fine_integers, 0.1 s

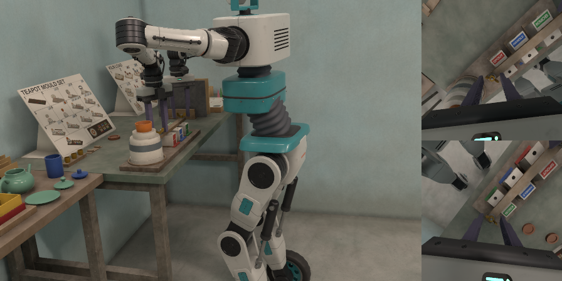R 380 -8 91, 1 0 -100, 73 68 0, 49. L 334 238 91, 0 0 -100, -39 -92 0, 49. Base. Camera -534 1506 496, 44 -85 -29, -90 -44 -6
38021,-804,9143,12571,28730,5,4855,33403,23779,9147,-30790,6228,72,4855,0,0,0

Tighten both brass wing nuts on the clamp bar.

37955,-886,9141,5112,30944,14,4855,33378,23754,9131,-31388,-1384,71,4855,-1,0,2
